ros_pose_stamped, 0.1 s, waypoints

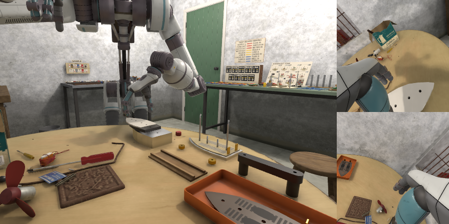R 613 -212 422, 0 0 -100, 100 0 0, 119, tips 21 -14 152, 30 130 154, 6 130 155. L 369 35 114, 0 -1 -100, -44 90 0, 106, tips 21 5 153, 30 -122 155, 6 -121 154. Base. Camera 1236 -54 291, -95 25 -21, 25 97 0
right_pose: {position: {x: 0.6126, y: -0.2118, z: 0.4222}, orientation: {x: 0.707, y: 0.708, z: -0.001, w: 0.000}}
right_gripper: {position: 0.1190}
right_thumb: {thumb_x: 0.0213, thumb_y: -0.0136, thumb_z: 0.1519}
right_index: {index_x: 0.0300, index_y: 0.1296, index_z: 0.1536}
right_middle: {middle_x: 0.0057, middle_y: 0.1303, middle_z: 0.1545}
left_pose: {position: {x: 0.3686, y: 0.0351, z: 0.1142}, orientation: {x: 0.224, y: -0.975, z: 0.002, w: 0.003}}
left_gripper: {position: 0.1057}
left_thumb: {thumb_x: 0.0210, thumb_y: 0.0049, thumb_z: 0.1533}
left_index: {index_x: 0.0295, index_y: -0.1215, index_z: 0.1546}
left_middle: {middle_x: 0.0056, middle_y: -0.1209, middle_z: 0.1544}
base: {forward: 0.0000, left: 0.0000, turn_left: 0.000}

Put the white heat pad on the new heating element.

right_pose: {position: {x: 0.6124, y: -0.2116, z: 0.4231}, orientation: {x: 0.707, y: 0.707, z: 0.000, w: 0.000}}
right_index: {index_x: 0.0300, index_y: 0.1295, index_z: 0.1536}
right_middle: {middle_x: 0.0057, middle_y: 0.1302, middle_z: 0.1545}
left_pose: {position: {x: 0.3667, y: 0.0353, z: 0.0766}, orientation: {x: 0.218, y: -0.976, z: 0.000, w: 0.001}}
left_gripper: {position: 0.0987}
left_thumb: {thumb_x: 0.0210, thumb_y: -0.0001, thumb_z: 0.1533}
left_index: {index_x: 0.0295, index_y: -0.1165, index_z: 0.1546}
left_middle: {middle_x: 0.0056, middle_y: -0.1159, middle_z: 0.1544}
base: {forward: 0.0003, left: 0.0001, turn_left: 0.000}
